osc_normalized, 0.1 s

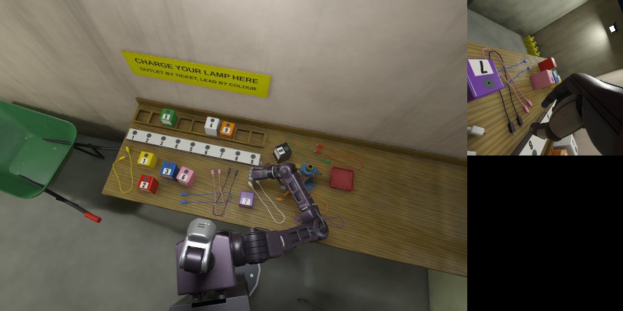R 402 -231 175, 33 23 -92, -9 97 22, 16, tips 13 19 105, 13 59 105, 5 37 62, -8 34 56, -18 33 50. Base. Camera 39 -103 1387, 37 -4 -93, -13 -99 -1

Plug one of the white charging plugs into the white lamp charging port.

[-0.008, 0.005, -0.143, -0.049, -0.032, 0.091, 0.60, 0.000, 0.000, 0.000, 0.000, 0.000, 0.000, 0.000, 0.000, 0.000, 0.000, 0.000, 0.000, 0.000, 0.000, 0.000, 0.000, 0.000, 0.000]
